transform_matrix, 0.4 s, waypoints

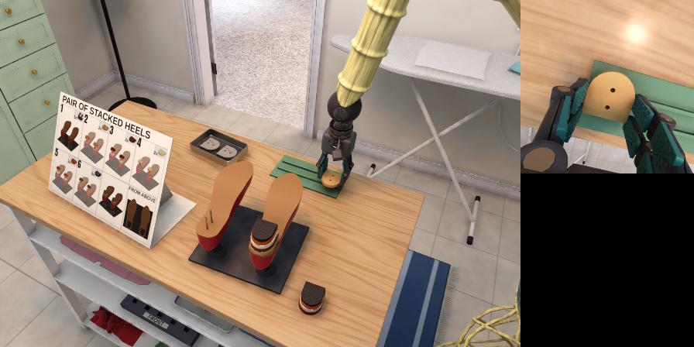R 563 -410 913, 1 0 -100, 96 -29 1, 55. Base. Camera 582 482 1693, 16 -73 -67, -98 -21 -1
matrix: 0.292 0.956 0.008 0.563 0.956 -0.292 -0.002 -0.410 0.000 0.008 -1.000 0.913; gripper: 0.055
base: 0.000 0.000 0.000

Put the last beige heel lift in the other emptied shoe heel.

matrix: 0.268 0.963 0.004 0.620 0.963 -0.268 -0.003 -0.343 -0.002 0.004 -1.000 1.036; gripper: 0.049
